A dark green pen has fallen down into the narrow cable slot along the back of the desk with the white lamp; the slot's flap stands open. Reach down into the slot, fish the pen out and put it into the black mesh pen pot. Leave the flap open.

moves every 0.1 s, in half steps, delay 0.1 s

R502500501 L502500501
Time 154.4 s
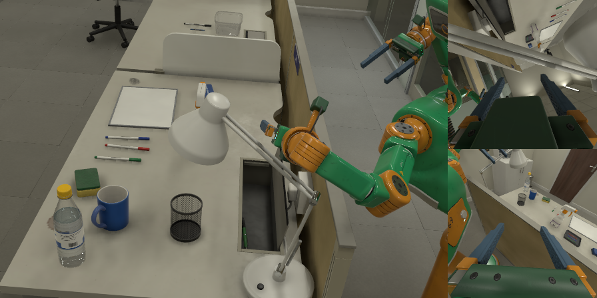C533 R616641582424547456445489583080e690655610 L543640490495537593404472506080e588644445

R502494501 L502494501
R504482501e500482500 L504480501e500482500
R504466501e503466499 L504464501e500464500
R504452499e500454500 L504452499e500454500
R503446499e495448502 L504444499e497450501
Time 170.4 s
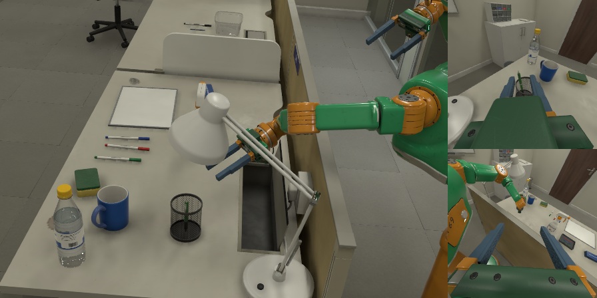C533 R616624583424547456445489583080e690637610 L507683511422535447440485578032e556635500

hold
L501500496500500500500
hold
L503498499
hold
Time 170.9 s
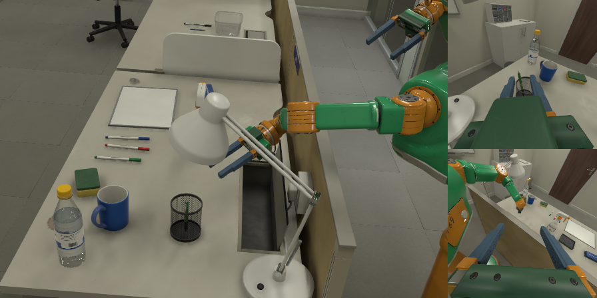C533 R616624583424547456445489583080e691637610 L508683512423535447440485578032e556635500

hold
hold
hold
hold
hold
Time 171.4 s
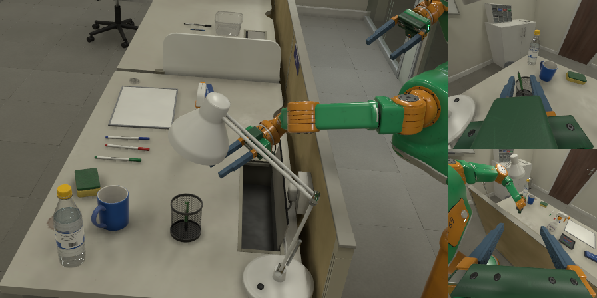C533 R616624583424547456445489583080e691637610 L508682512423535447440485578032e556635500

hold
hold
hold
hold
hold
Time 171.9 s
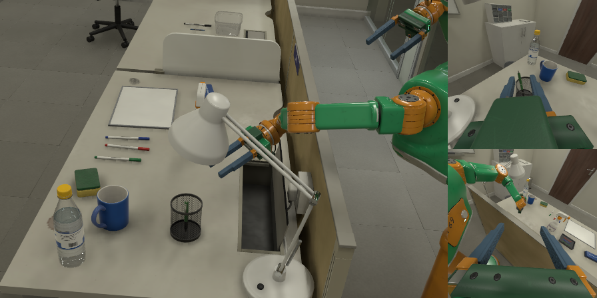C533 R616624583424547456445489583080e691637610 L508682512423535447440485578032e556635500

done
